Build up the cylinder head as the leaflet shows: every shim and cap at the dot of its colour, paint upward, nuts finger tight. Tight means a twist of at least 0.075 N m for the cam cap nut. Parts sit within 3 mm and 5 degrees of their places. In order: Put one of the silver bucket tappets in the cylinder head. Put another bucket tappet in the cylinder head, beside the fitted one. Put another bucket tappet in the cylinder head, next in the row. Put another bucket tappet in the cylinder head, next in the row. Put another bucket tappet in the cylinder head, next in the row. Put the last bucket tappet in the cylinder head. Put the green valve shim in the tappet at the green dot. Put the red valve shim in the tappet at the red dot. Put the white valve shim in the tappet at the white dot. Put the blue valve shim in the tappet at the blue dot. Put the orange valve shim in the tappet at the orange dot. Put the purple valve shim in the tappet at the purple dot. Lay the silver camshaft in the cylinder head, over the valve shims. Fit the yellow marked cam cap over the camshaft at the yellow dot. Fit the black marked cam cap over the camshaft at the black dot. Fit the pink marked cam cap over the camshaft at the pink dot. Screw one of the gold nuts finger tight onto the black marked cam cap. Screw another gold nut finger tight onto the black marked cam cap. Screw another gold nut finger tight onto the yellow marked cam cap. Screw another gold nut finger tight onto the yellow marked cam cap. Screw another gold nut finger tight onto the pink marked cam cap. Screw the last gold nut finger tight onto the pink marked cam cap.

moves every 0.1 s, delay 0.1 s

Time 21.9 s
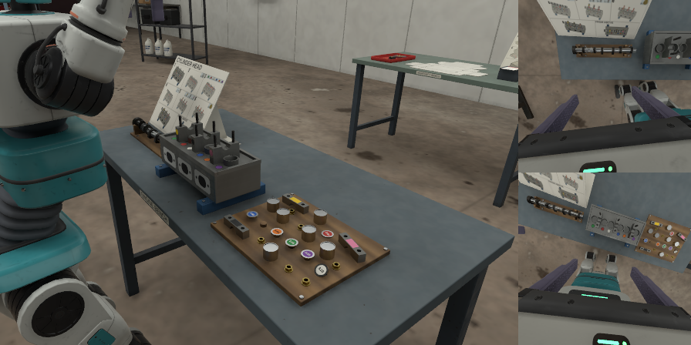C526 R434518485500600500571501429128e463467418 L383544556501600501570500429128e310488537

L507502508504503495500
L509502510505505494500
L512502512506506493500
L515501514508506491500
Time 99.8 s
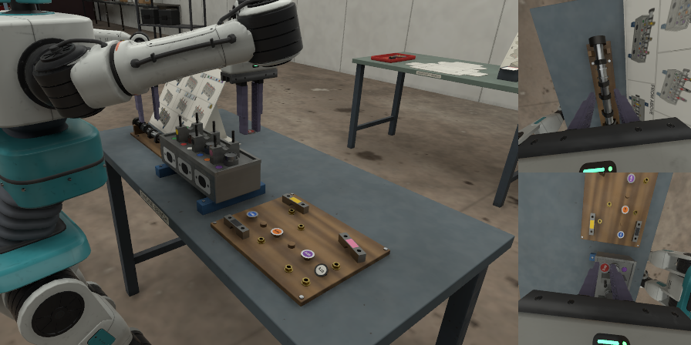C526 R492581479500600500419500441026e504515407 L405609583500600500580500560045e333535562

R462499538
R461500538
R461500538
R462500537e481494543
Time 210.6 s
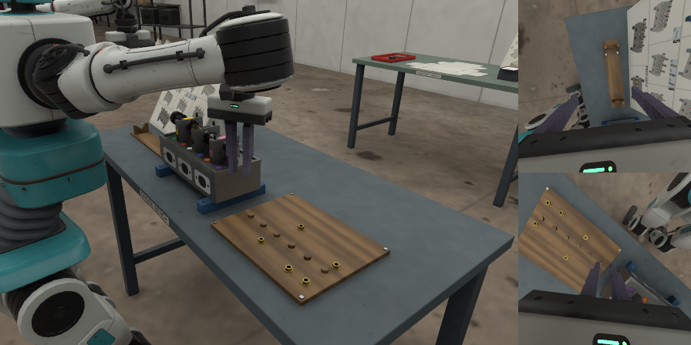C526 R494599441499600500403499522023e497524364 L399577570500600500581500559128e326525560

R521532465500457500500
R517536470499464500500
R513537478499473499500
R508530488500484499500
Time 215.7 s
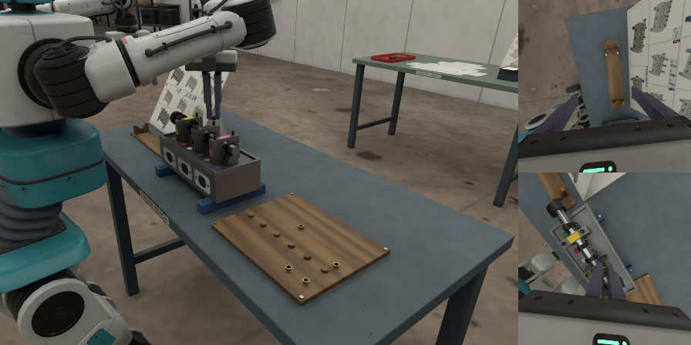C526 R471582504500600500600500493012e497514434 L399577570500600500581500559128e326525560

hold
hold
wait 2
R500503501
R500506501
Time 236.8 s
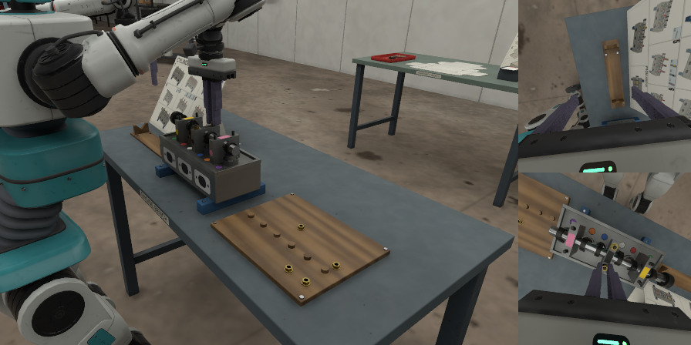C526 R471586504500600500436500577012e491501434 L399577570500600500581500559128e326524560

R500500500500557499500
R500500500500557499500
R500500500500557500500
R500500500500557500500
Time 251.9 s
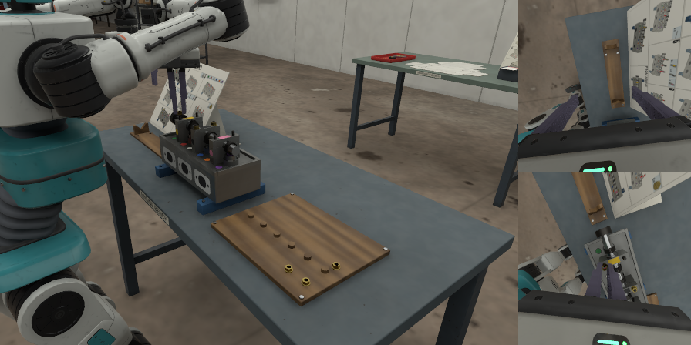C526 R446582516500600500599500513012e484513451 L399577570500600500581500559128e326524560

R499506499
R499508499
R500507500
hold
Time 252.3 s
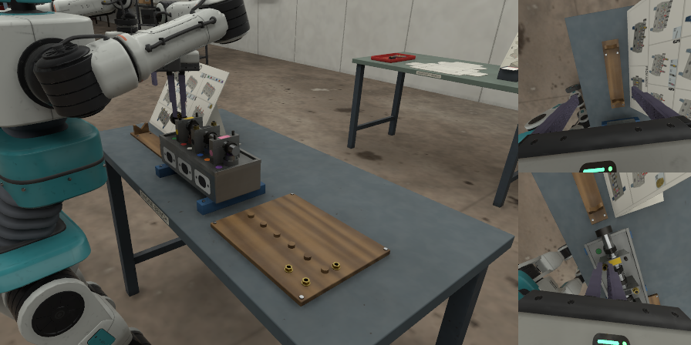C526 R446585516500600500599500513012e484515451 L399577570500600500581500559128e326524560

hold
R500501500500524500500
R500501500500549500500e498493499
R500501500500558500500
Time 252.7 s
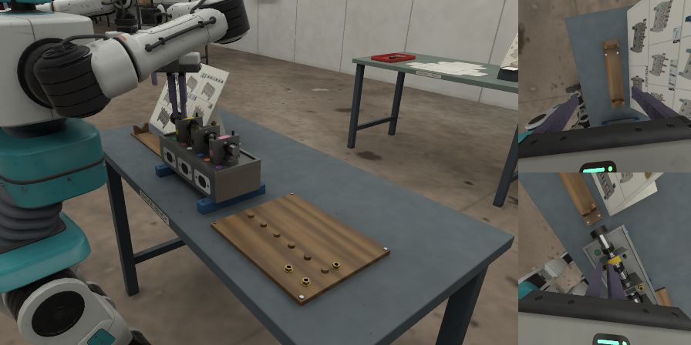C526 R445585516500600500599500487012e484514451 L399577570500600500581500559128e326524560

R500501500500558500500e496489499
R500501500500558500500
R501501500500558500500
R501501500500559500500
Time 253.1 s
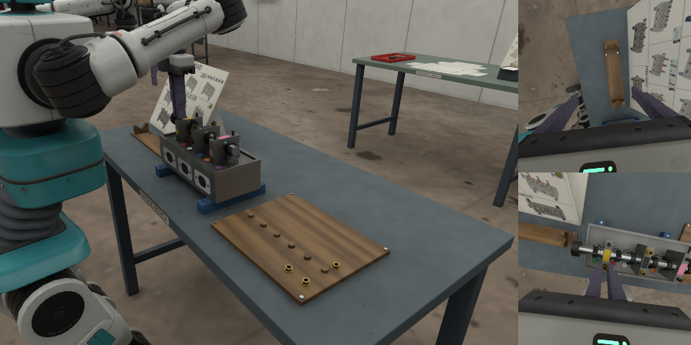C526 R445585516500600500553500415012e483510451 L399577570500600500581500559128e326525560

R501501499500559500500e495487499
R501501499500558500500
R501500499500558499500
R501500499500559499500
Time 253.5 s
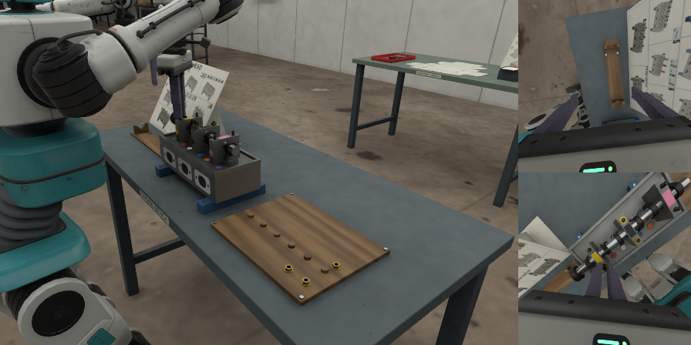C526 R445585516499600500468500405012e481505451 L399577570500600500581500559128e326524560

R501500499500559500500e491486499
R501500499500558500500
R501500499499558499500
R501500499499558499500
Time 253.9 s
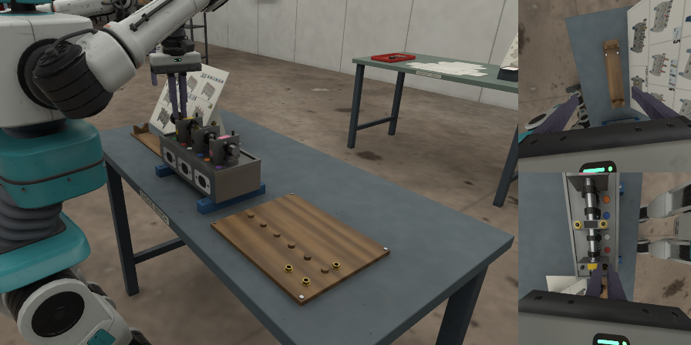C526 R445585516499600500406500466012e477499450 L399577570500600500581500559128e326525560

R500500498500558500500e488484499
R500500498500559500500
R500500498499559499500
R500500498499558499500
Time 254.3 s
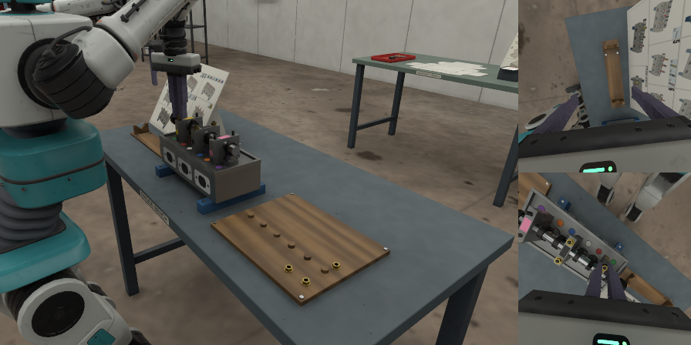C526 R446585516499600501421499561012e471492450 L399577570500600500581500559128e326525560

R500500498499558500500e481484501
R500500498499558500500
R500500499499558499500
R500500499499558499500e486492501
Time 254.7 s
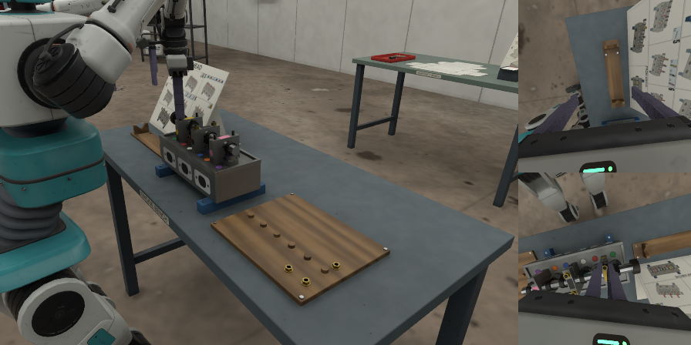C526 R446585516499600501486499599012e465487450 L399577570500600500581500559128e326524560

R500500499499554499510e496499500
R500500499500534500507
R500500499500512500500
hold
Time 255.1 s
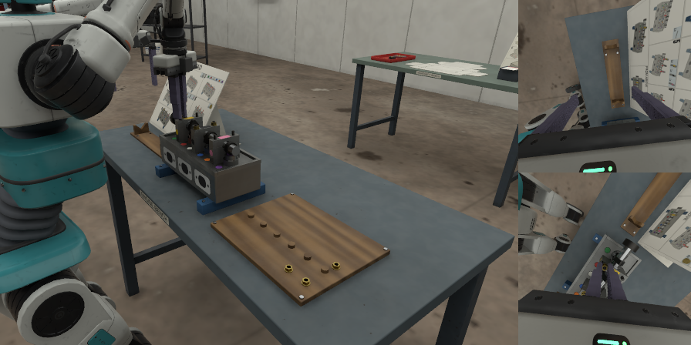C526 R446585516500600500548500588021e461485450 L399577570500600500581500559128e326525560

hold
hold
R500500500500496500500
R500500500500476500500
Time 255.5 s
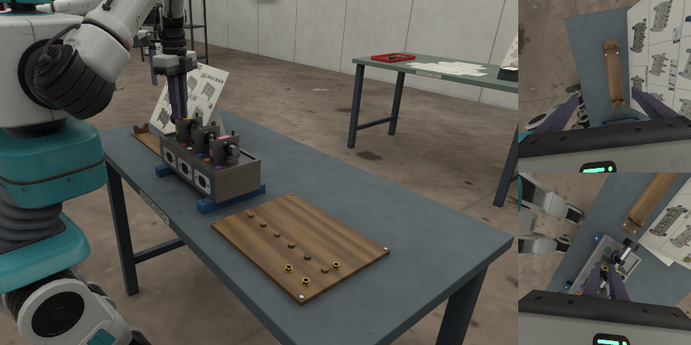C526 R446585516500600500547500588019e461485450 L399577570500600500581500559128e326525560

R500500500500454500500
R500500501500444500500
R500500500500443500500
R500500500500443500500
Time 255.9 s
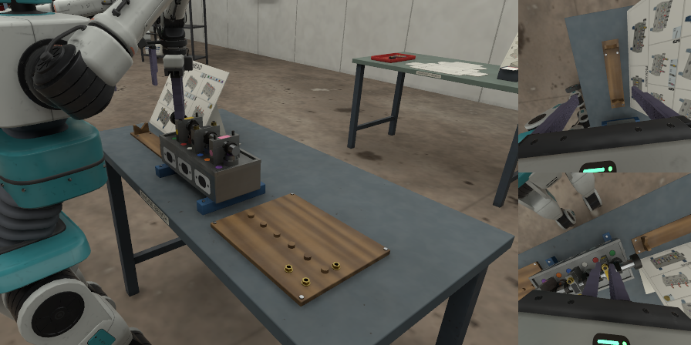C526 R446585516500600500471500596019e469490450 L399577570500600500581500559128e326525560

R500500500500443500500
R500501500500443500500
R500501500500443500500
R500500500499443500500
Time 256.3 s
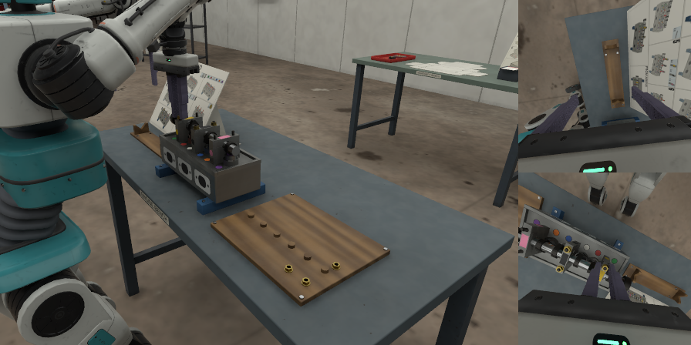C526 R446585516500600500413500549019e474496450 L399577570500600500581500559128e326525560

R500500500499443500500
R499500501500443501500e508511501
R500500500500443501500
R500500500500443500500
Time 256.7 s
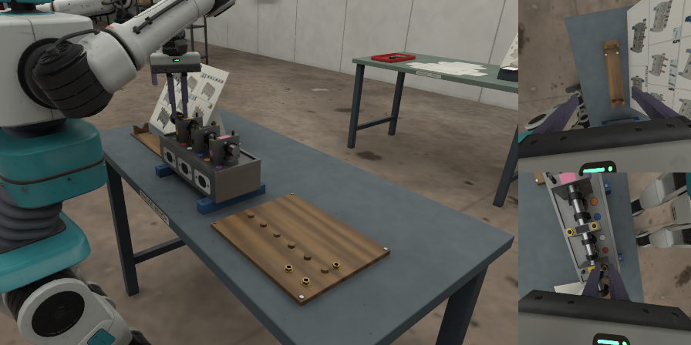C526 R446585516500600500406500465019e479502450 L399577570500600500581500559128e326524560

R500500500500443500500
R500500500500443500500
R500500500500443500500
R500500500500442500500e503509501
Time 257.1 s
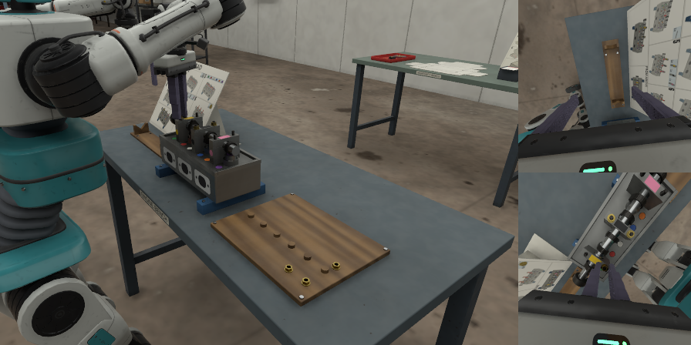C526 R446585516500600500477500403019e482509451 L399577570500600500581500559128e326524560

R500500501499442500500
R500501500499443500500
R499500500500443500500
R500500500500443500500e503507500
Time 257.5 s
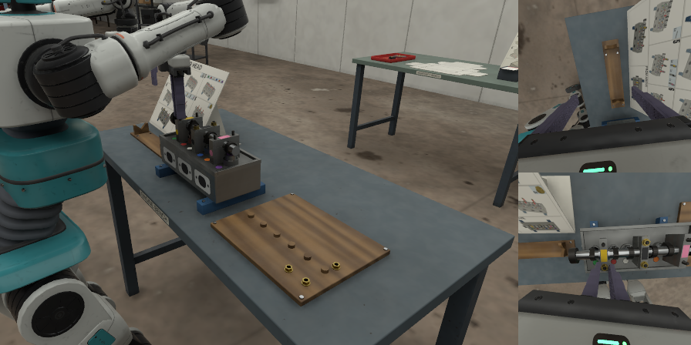C526 R446585516500600500560500420019e484513451 L399577570500600500581500559128e326525560

R500500500500443500500
R500500500500443500500
R500500500500447500481
R500500500499467500500
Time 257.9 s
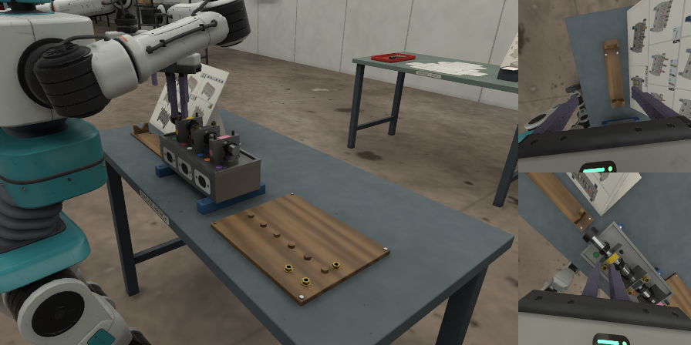C526 R446585516500600500599500483019e485516451 L399577570500600500581500559128e326524560

R500500500499488500500
hold
hold
hold
hold
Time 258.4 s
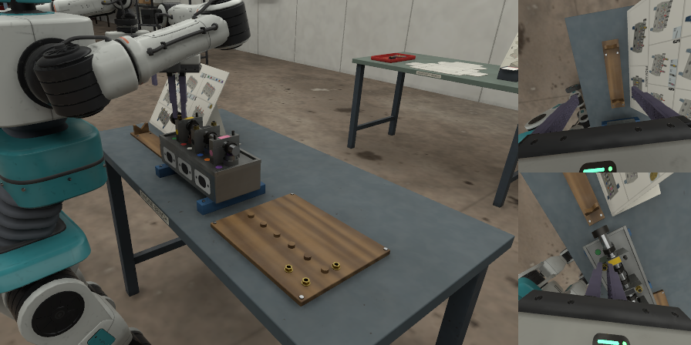C526 R445585516500600499600500503012e485517452 L399577570500600500581500559128e326525560

hold
R500500500501525499500
R500501500501549499500e498491499
R500501500500556500500
R500501500500557500500
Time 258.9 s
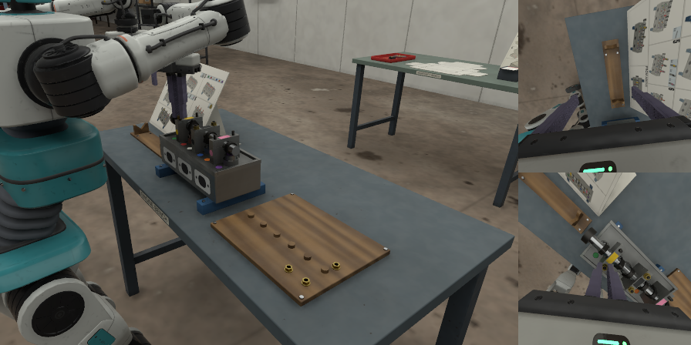C526 R445585516500600500590500457012e484515452 L399577570500600500581500559128e326524560

R500501500500557500500e497490499
R500501500500557500500
R501501500500557500500
R501501500500557500500
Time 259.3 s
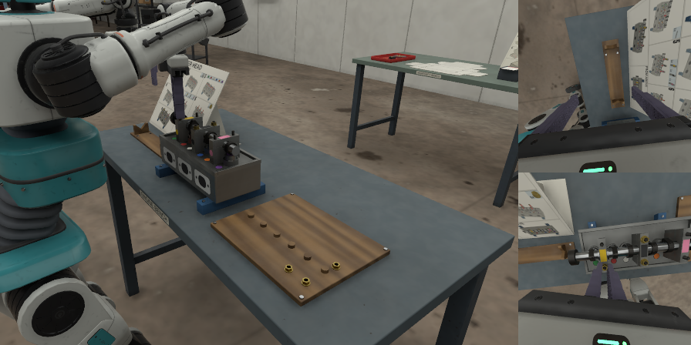C526 R445585516500600500515500401012e483511451 L399577570500600500581500559128e326524560

R501501500500558500500e495488499
R501501500500558500500
R501501500500557499500
R501501500500557499500
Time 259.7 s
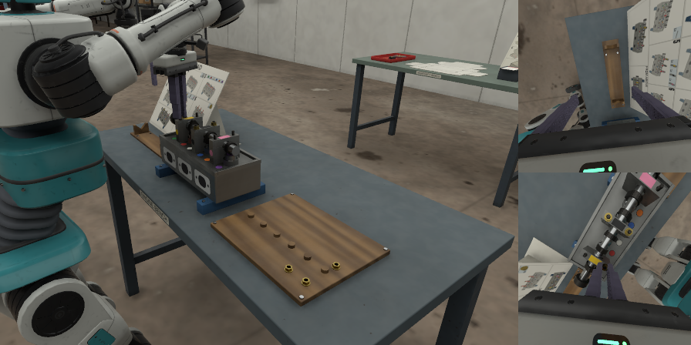C526 R445585516500600500434499425012e481506451 L399577570500600500581500559128e326525560

R500501500500557499500
R500501499500557499500e492485498
R500501499500557500500
R500501499500557500500
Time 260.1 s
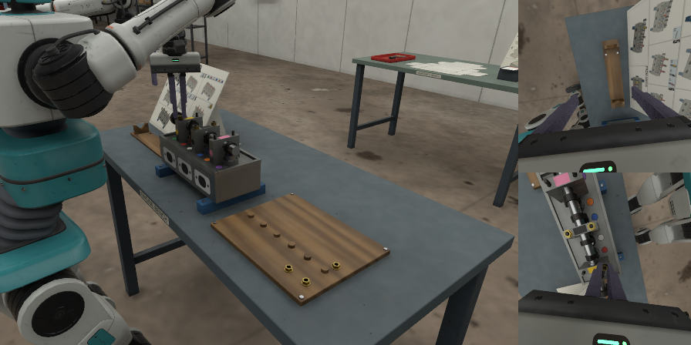C526 R445585516499600500400499502012e478500450 L399577570500600500581500559128e326525560

R500501499500557499500
R500501499500557499500e487484500
R500501499500558500500
R500501499499558500500
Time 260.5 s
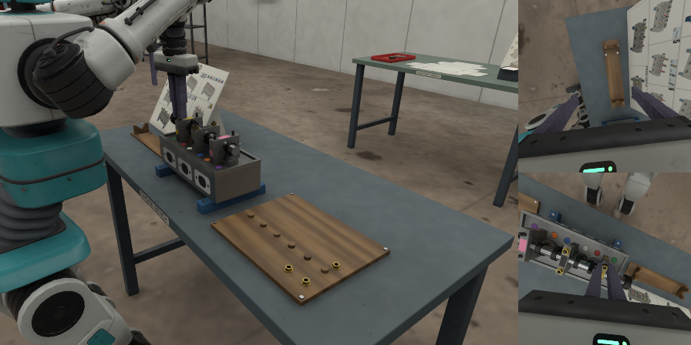C526 R446585516500600501430499571012e474496450 L399577570500600500581500559128e326524560

R500501499499557500500
R500501499499557499500
R500501499499557499500e479484501
R500501499500553500510
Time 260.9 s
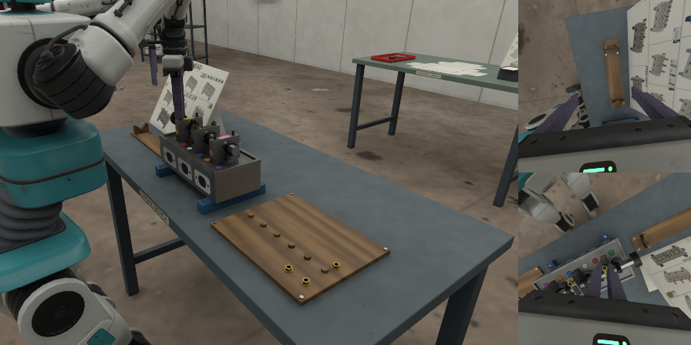C526 R446585516499600500520500598012e466488450 L399577570500600500581500559128e326524560

R500501500500533499507
hold
hold
R500499500500496500500
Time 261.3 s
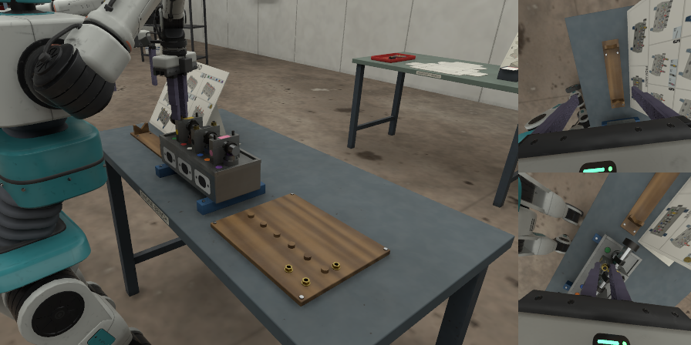C526 R446586516500600500548500588022e463486450 L399577570500600500581500559128e326525560

R500499500500476500500
R500500500500454500500
R500500500500444501500
R500500501500443501500
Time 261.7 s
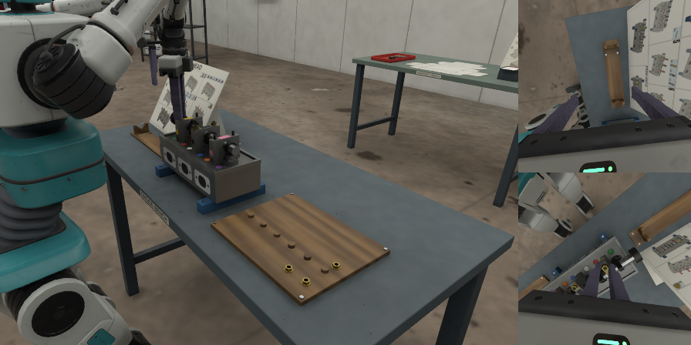C526 R445586516500600500492500600019e469490450 L399577570500600500581500559128e326525560

R500500501500443500500
R500500500500442500500
R500500500500443500500
R500500500500443500500e509511500
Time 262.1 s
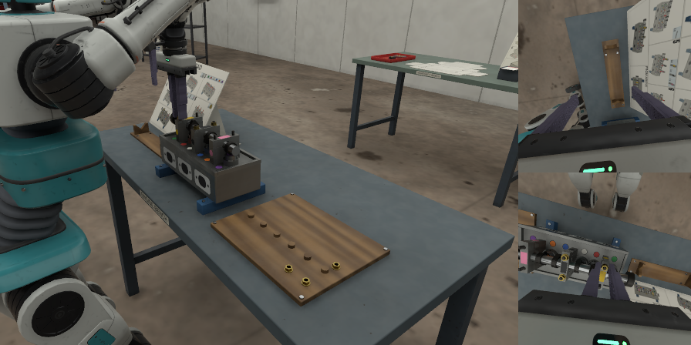C526 R445586516500600500418500558019e475497450 L399577570500600500581500559128e326525560

R500500500500443500500
R500500500500443500500
R500501500500443500500
R500500500500443500500
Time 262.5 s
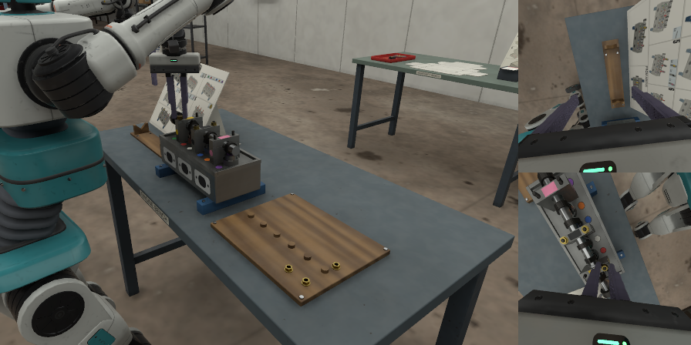C526 R446586516500600500403500475019e479502450 L399577570500600500581500559128e326525560

R500500500500443501500
R500500500500443501500e505510501
R500500500500443500500
R500500500500443500500
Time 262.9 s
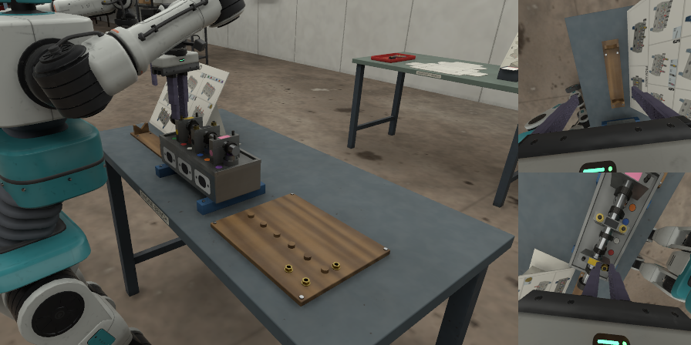C526 R446585516500600500447500415019e481506451 L399577570500600500581500559128e326525560

R500501500499443500500
R500500500500443500500
R500500500500442500500e502507501
R500500500500442500500
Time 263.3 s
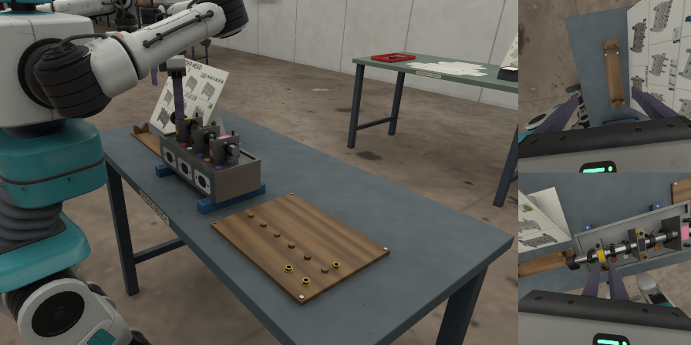C526 R446585516500600500542500409019e484512451 L399577570500600500581500559128e326525560

R499500500500443500500
R500500500500443500500
R500501500500443500500
R500500500500447500481
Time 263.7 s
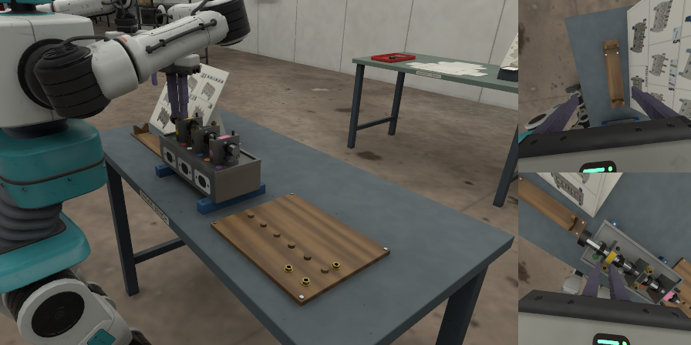C526 R446586516500600500593500463019e485515451 L399577570500600500581500559128e326525560

R500500500500467500500
R500500500500488499500
hold
hold
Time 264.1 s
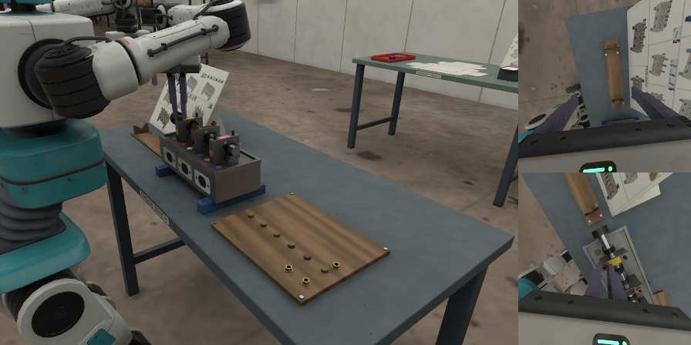C526 R445586516500600500600500503012e485518452 L399577570500600500581500559128e326525560

hold
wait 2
R500500500500525500500e498493500
R500500500500549500500
R500500500500556500500
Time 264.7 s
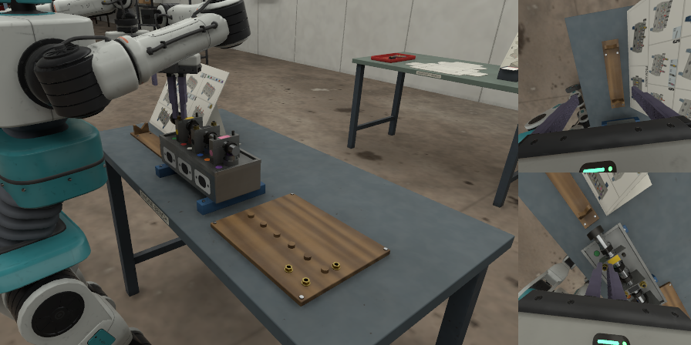C526 R445586516500600500594500467012e484516452 L399577570500600500581500559128e326525560

R500500500500557500500
R500500500500557500500
R500500500500557500500e497490499
R500500500500558500500
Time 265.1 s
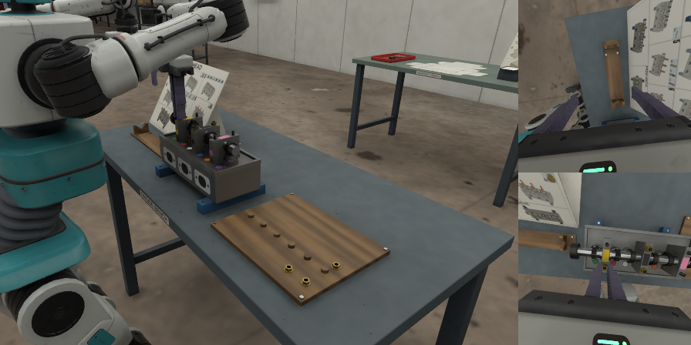C526 R445586516500600500536500407012e483512451 L399577570500600500581500559128e326525560

R501500500500558500500
R501500500500557500500e495488499
R501500500500557499500
R501500500500557499500
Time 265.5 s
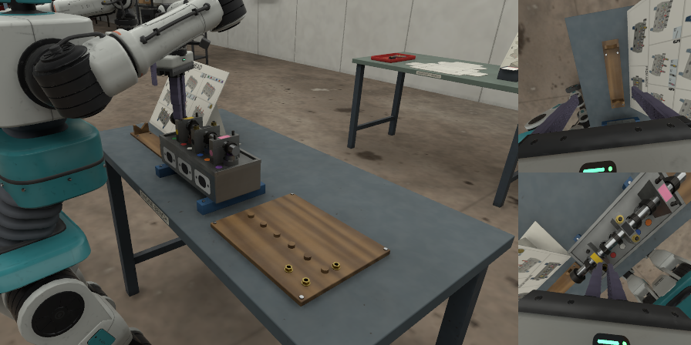C526 R445586516500600500451500413012e481507451 L399577570500600500581500559128e326525560

R500500500500557500500
R500500500500557500500
R500500499500557499500e492485499
R500500499500558499500
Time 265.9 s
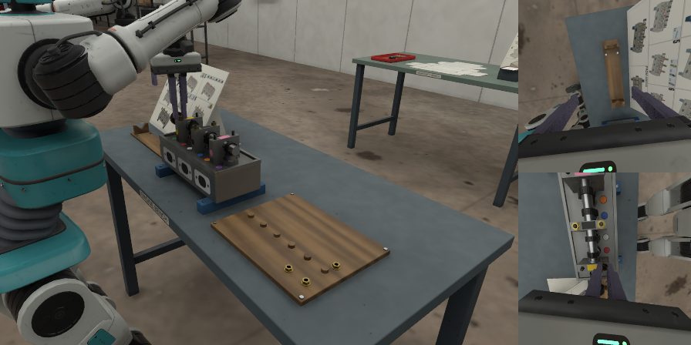C526 R445586516499600500402499481012e479502450 L399577570500600500581500559128e326525560

R500500499500558499500
R500500499500557500500
R500500499500557500500e488485500
R500500499499557499500
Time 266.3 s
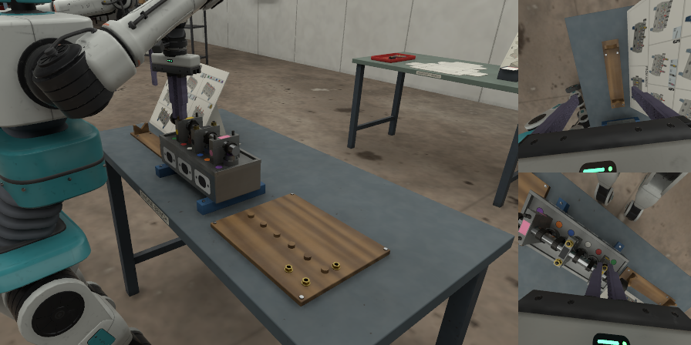C526 R446586516499600500423499563012e475496450 L399577570500600500581500559128e326525560

R500500499499557499500
R500500499500557500500
R500500499500557500500
R500500499499557500500
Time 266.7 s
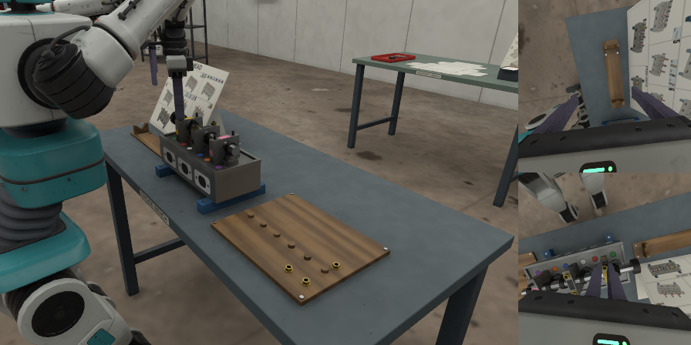C526 R446586516499600501488499599012e471492450 L399577570500600500581500559128e326525560

R500500499499553499510e480486502
R500500500499533499507
hold
R500500500500501500500
